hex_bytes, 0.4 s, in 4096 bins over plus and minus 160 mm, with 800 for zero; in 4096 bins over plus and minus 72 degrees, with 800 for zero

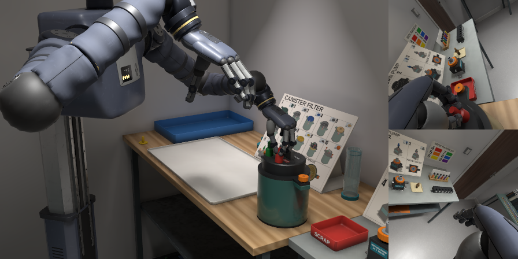R 46 216 865, 0 100 0, 95 0 -31, 96, tips 15 -12 123, 21 106 124, 4 106 125, -13 107 122, -28 104 102. L 251 486 1296, 2 100 -4, -75 4 66, 4, tips 15 -36 124, 24 -55 125, 6 -56 123, -10 -43 56, -22 -42 51. Base. Camera 1578, 0 31 95, 100 1 0

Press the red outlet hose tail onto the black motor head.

8008008008008008000008008008008008008008008008008008008008008008007F880184F800800800FFF8008008008008008007FA81C7F4800800800800800800800800800
